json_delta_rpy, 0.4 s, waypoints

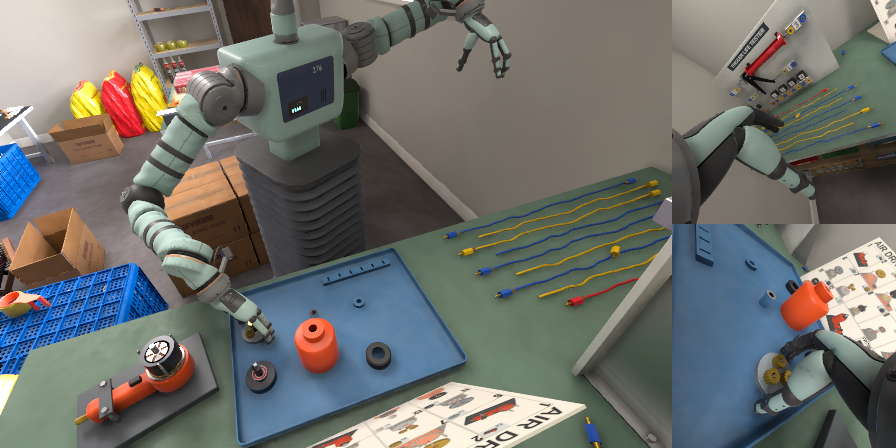R 402 -451 16, 0 0 -100, 97 26 0, 71, tips 13 -3 105, 20 81 106, 6 81 105. L 454 234 362, 0 0 -100, -100 0 0, 81, tips 13 10 103, 18 -89 104, 3 -90 105. Base. Camera 846 -544 609, -61 47 -64, 67 73 -10

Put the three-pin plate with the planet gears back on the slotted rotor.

{"right": {"position": {"x": 0.0, "y": -0.4, "z": -0.7}, "rotation": {"roll": 0.0, "pitch": 0.1, "yaw": 0.0}, "grip": 0.75, "thumb": {"thumb_x": 0.2, "thumb_y": 6.4, "thumb_z": 0.1}, "index": {"index_x": -0.1, "index_y": -4.2, "index_z": -1.0}, "middle": {"middle_x": 0.1, "middle_y": -6.2, "middle_z": -0.2}}, "left": {"position": {"x": 0.7, "y": -0.4, "z": -0.2}}, "base": {"forward": 0.1, "left": 0.0, "turn_left": 0.0}}
